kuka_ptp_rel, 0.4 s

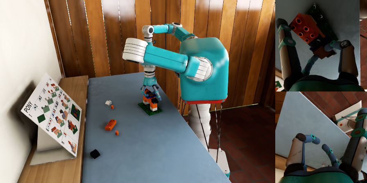R joints 81 88 -59 120 105 -94 -55, 396 -345 199, 1 0 -100, -29 96 -1, 11, tips 0 -13 111, 96 0 108, 0 12 111, -92 0 112. L joints 112 54 -100 136 -83 63 -37, 310 141 103, 1 0 -100, -72 -69 0, 27, tips 0 20 110, 93 0 112, 0 -20 110, -98 0 106. Torso joints 305. Base. Camera 126 1216 651, 21 -88 -43, -98 -21 -5

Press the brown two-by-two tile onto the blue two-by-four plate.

R: GRIP(11.7)
L: PTP_REL {A1 0.00, A2 -0.58, A3 0.22, A4 -0.33, A5 0.12, A6 0.05, A7 -0.32}
L: GRIP(11.6)
